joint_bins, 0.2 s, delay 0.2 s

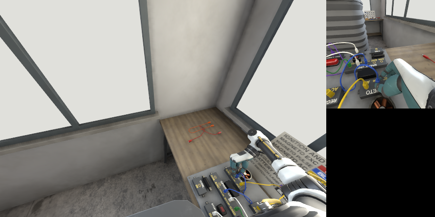R joints 1 57 63 102 -107 -74, 210 -493 61, -53 30 -79, 44 90 4, 0, tips 16 35 124, 16 56 126, 6 45 63, -10 43 56, -22 41 51. Torso joints 442. Base. Camera 83 -40 738, 75 -19 -63, -25 -97 -1

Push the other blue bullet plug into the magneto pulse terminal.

127 128 128 129 128 128 0 128 128 128 128 128 128 128 128 128 128 128 128 128 128 128 128 128 128 128
